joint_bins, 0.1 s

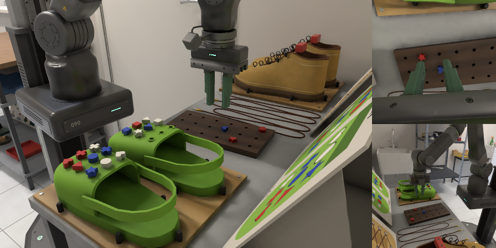R joints -22 38 91 0 51 -79, 524 113 108, 0 0 -100, -98 -19 0, 28. Torso joints 418. Camera 926 -365 365, -65 61 -45, 70 72 -4

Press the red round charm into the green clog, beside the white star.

121 135 120 127 129 134 64 128
